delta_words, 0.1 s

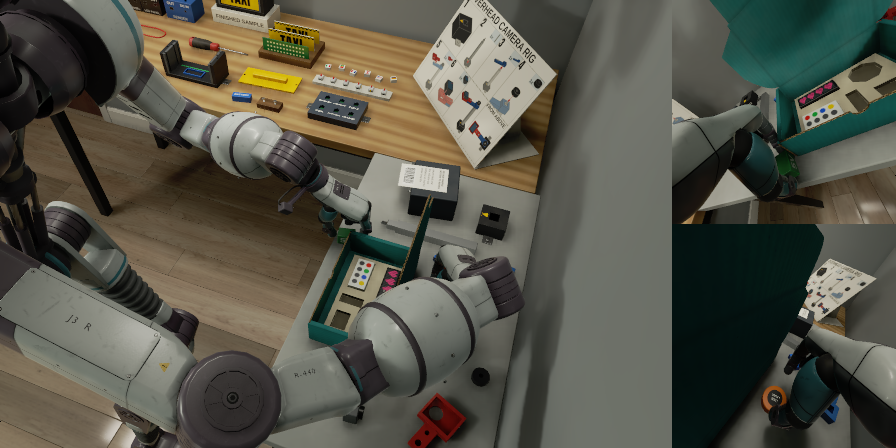R 202 931 579, -20 98 4, 18 0 98, 39, tips 21 17 153, 21 99 154, 9 54 93. L 27 977 767, 1 100 9, -99 0 12, 27, tips 22 -25 153, 22 -90 155, 9 -54 93. Base. Camera 1008, 0 78 63, 100 0 0

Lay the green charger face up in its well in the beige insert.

R right 0 close 1t500500500i500500500m500500499 L down 7 tipaway 0 close 7t500495500i501507500m500500500
